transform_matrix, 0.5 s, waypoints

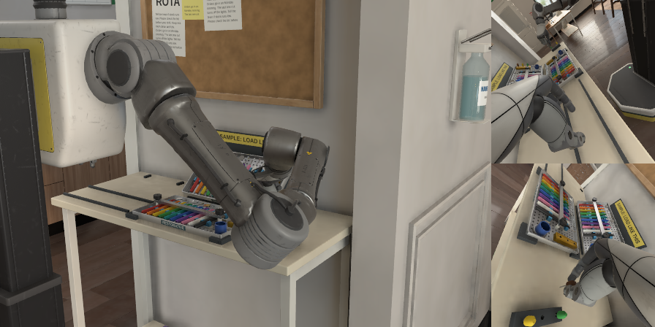R 441 -286 73, 23 -14 -96, 50 87 -1, 1, tips 17 38 134, 18 62 136, 7 48 70, -11 45 62. L 407 409 117, 0 0 -100, -2 100 0, 26, tips 14 -21 134, 16 -80 136, 7 -47 81, -11 -43 71. Camera -645 -1021 545, 77 59 -25, 60 -80 -1
right matrix: -0.838 0.497 0.225 0.441 0.478 0.868 -0.135 -0.286 -0.262 -0.006 -0.965 0.073; gripper: 0.001; thumb: 0.017 0.038 0.134; index: 0.018 0.062 0.136; middle: 0.007 0.048 0.070; ring: -0.011 0.045 0.062
left matrix: -1.000 -0.020 -0.002 0.407 -0.020 1.000 0.001 0.409 0.002 0.001 -1.000 0.117; gripper: 0.026; thumb: 0.014 -0.021 0.134; index: 0.016 -0.080 0.136; middle: 0.007 -0.047 0.081; ring: -0.011 -0.043 0.071

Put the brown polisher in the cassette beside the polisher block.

right matrix: -0.838 0.496 0.226 0.501 0.478 0.868 -0.133 -0.169 -0.262 -0.004 -0.965 0.074; thumb: 0.017 0.045 0.132; index: 0.018 0.055 0.134; ring: -0.011 0.046 0.062
left matrix: -1.000 -0.019 -0.002 0.408 -0.019 1.000 0.000 0.409 0.002 0.000 -1.000 0.116; index: 0.016 -0.080 0.135; ring: -0.011 -0.044 0.072
